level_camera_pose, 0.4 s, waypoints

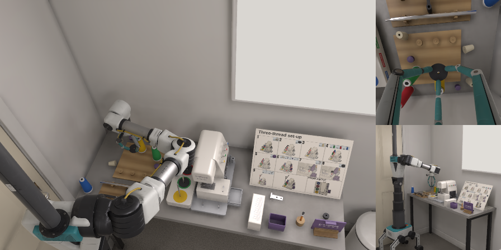R -404 1400 1031, 0 100 2, -67 -1 75, 39, tips 0 -25 198, 23 13 199, -23 13 199. Base. Camera 2281, -7 77 64, 100 9 0
R399850508500600502433499575039t500500500i500500500m500500500 B500500500

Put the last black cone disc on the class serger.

R442832502500600501459499591024t500511497i485491495m515491495
